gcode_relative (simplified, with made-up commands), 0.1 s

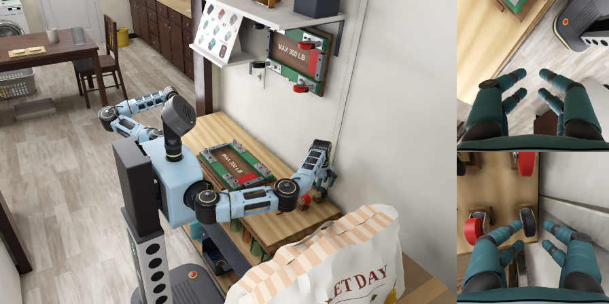R 658 -208 117, 24 -1 -97, 97 -1 24, 30, tips 19 -23 131, 19 23 131, -19 23 131, -19 -23 131. L 231 449 164, 0 0 -100, -75 -66 0, 19, tips 18 17 131, 19 -18 131, -19 -18 131, -19 17 131. Base. Camera -330 -1045 1129, 42 71 -57, 86 -51 1

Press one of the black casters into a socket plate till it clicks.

T1 G91 G1 X0.0 Y0.5 Z-8.6
T2 G91 G1 X0.0 Y0.0 Z0.0 A0.0 B0.0 C0.0 S18.3
